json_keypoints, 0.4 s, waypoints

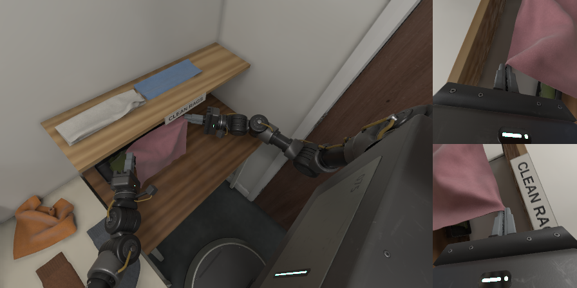R 617 -203 247, 77 64 4, 4 -10 99, 2. L 618 54 240, 76 -65 4, -4 -11 -99, 2. Camera 224 172 868, 30 -49 -82, -73 -67 13
{"right": {"points": [524.8, -279.7, 243.0, 616.2, -201.5, 236.6, 617.1, -203.7, 258.3]}, "left": {"points": [526.2, 131.5, 235.5, 617.3, 52.9, 229.0, 618.2, 55.2, 250.7]}}

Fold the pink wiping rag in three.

{"right": {"points": [532.5, -280.7, 242.0, 624.3, -203.0, 236.4, 625.1, -205.1, 256.5]}, "left": {"points": [532.8, 129.2, 233.5, 624.4, 51.2, 228.3, 625.2, 53.4, 248.2]}}
